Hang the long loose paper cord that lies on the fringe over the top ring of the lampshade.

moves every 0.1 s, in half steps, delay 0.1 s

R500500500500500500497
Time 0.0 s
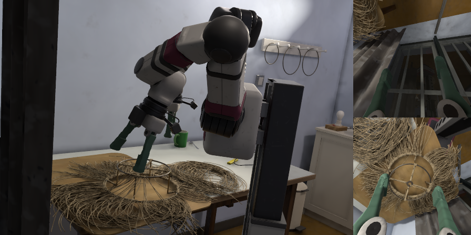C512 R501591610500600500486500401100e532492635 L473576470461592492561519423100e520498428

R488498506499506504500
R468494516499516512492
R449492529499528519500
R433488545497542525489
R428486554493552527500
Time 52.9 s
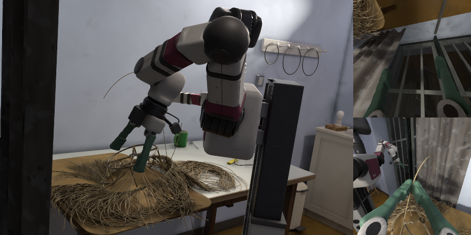C512 R482547636472497404408531526000e549559658 L473576470461592492561519423100e520499427

hold
hold
hold
hold
hold
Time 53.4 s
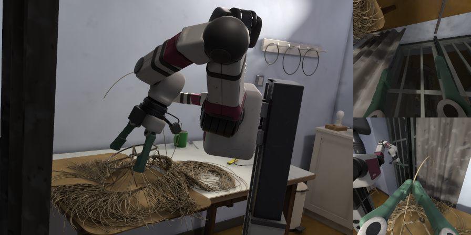C512 R482547636472497404408531526000e549559658 L473576470461592492561519423100e520499427

hold
hold
hold
hold
hold
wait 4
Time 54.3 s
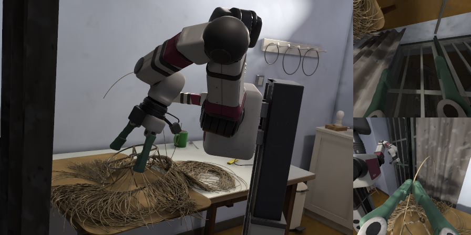C512 R482547636472497404408531526000e549559658 L473576470461592492561519423100e520499427

hold
hold
hold
hold
hold
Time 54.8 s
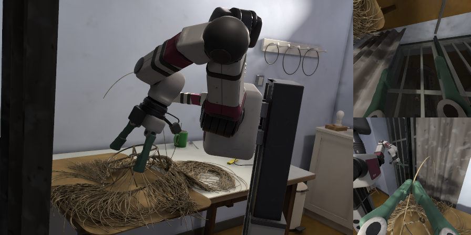C512 R482547636472497404408531526000e549559658 L473576470461592492561519423100e520499427

hold
hold
hold
hold
hold
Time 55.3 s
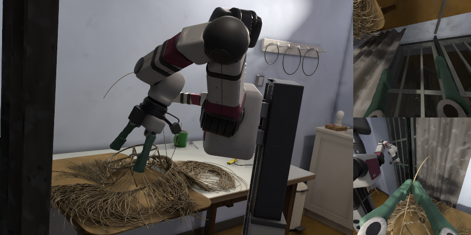C512 R482547636472497404408531526000e549559658 L473576470461592492561519423100e520499427

hold
hold
hold
hold
hold
hold
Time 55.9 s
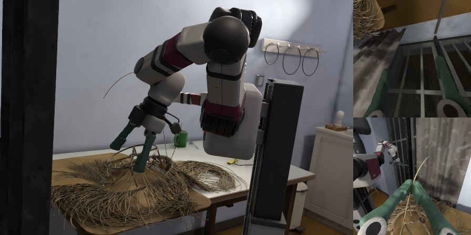C512 R482547636472497404408531526000e549559658 L473576470461592492561519423100e520499427

hold
hold
hold
hold
hold
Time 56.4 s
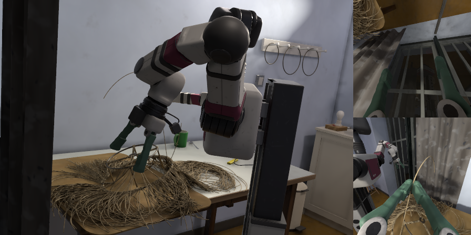C512 R482547636472497404408531526000e549559658 L473576470461592492561519423100e520499427

hold
hold
hold
hold
hold
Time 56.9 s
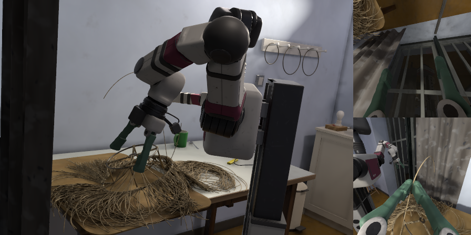C512 R482547636472497404408531526000e549559658 L473576470461592492561519423100e520499427

hold
hold
hold
hold
hold
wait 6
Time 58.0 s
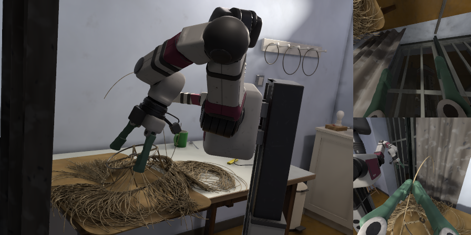C512 R482547636472497404408531526000e549559658 L473576470461592492561519423100e520499427

hold
hold
hold
hold
hold
hold
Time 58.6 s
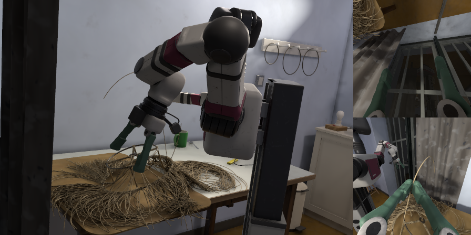C512 R482547636472497404408531526000e549559658 L473576470461592492561519423100e520499427

hold
hold
hold
hold
hold
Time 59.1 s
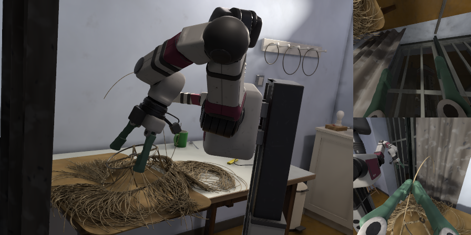C512 R482547636472497404408531526000e549559658 L473576470461592492561519423100e520499427

hold
hold
hold
hold
hold
hold
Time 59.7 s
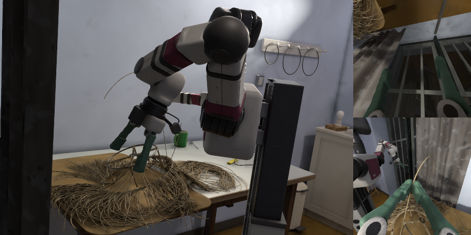C512 R482547636472497404408531526000e549559658 L473576470461592492561519423100e520499427

hold
hold
hold
hold
hold
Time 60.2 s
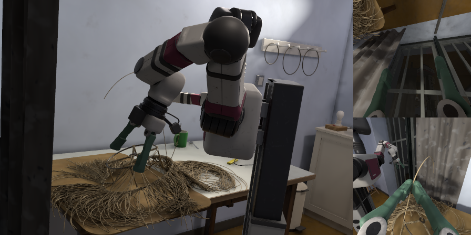C512 R482547636472497404408531526000e549559658 L473576470461592492561519423100e520499427

hold
hold
hold
hold
hold
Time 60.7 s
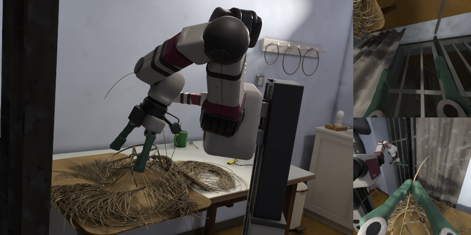C512 R482547636472497404408531526000e549559658 L473576470461592492561519423100e520499427

hold
hold
hold
hold
hold
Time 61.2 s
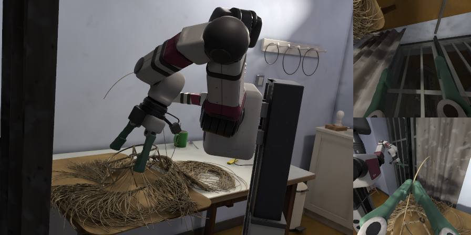C512 R482547636472497404408531526000e549559658 L473576470461592492561519423100e520499427

hold
hold
hold
hold
hold
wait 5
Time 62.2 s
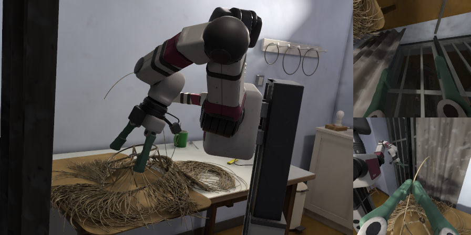C512 R482547636472497404408531526000e549559658 L473576470461592492561519423100e520499427

hold
hold
hold
hold
hold
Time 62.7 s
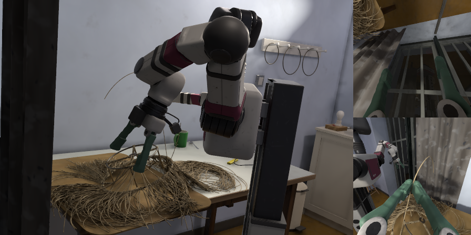C512 R482547636472497404408531526000e549559658 L473576470461592492561519423100e520499427

hold
hold
hold
hold
hold
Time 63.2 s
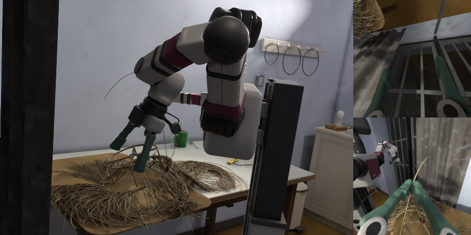C512 R482547636472497404408531526000e549559658 L473576470461592492561519423100e520499427

hold
hold
hold
hold
hold
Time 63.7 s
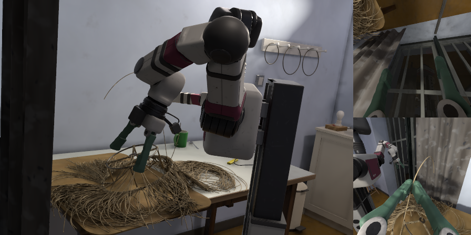C512 R482547636472497404408531526000e549559658 L473576470461592492561519423100e520499427

hold
hold
hold
hold
hold
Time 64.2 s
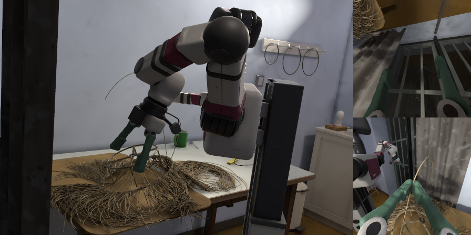C512 R482547636472497404408531526000e549559658 L473576470461592492561519423100e520499427

hold
hold
hold
hold
hold
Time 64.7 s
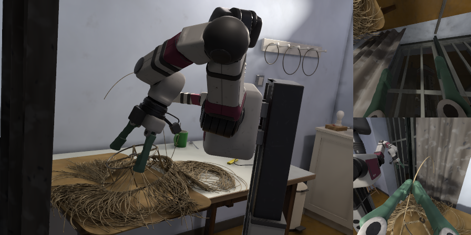C512 R482547636472497404408531526000e549559658 L473576470461592492561519423100e520499427

hold
hold
hold
hold
hold
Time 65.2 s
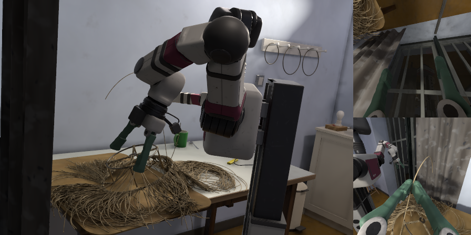C512 R482547636472497404408531526000e549559658 L473576470461592492561519423100e520499427

hold
hold
hold
hold
hold
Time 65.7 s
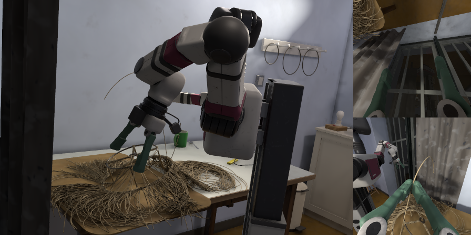C512 R482547636472497404408531526000e549559658 L473576470461592492561519423100e520499427

hold
hold
hold
hold
hold
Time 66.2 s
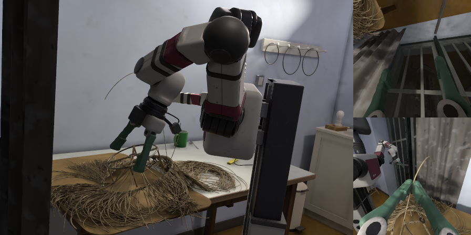C512 R482547636472497404408531526000e549559658 L473576470461592492561519423100e520499427

hold
hold
hold
hold
hold
hold
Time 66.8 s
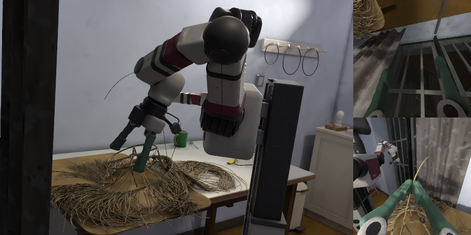C512 R482547636472497404408531526000e549559658 L473576470461592492561519423100e520499427

hold
hold
hold
hold
hold
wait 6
